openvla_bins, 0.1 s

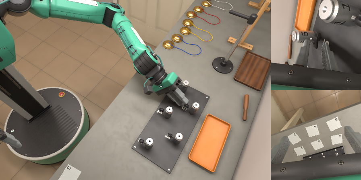R -334 168 430, 0 51 86, 70 -62 36, 110. L 182 45 723, 69 70 19, -48 26 84, 24. Camera 694, -1 -51 -86

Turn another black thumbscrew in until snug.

128 128 128 128 128 128 255 130 130 128 128 128 128 40
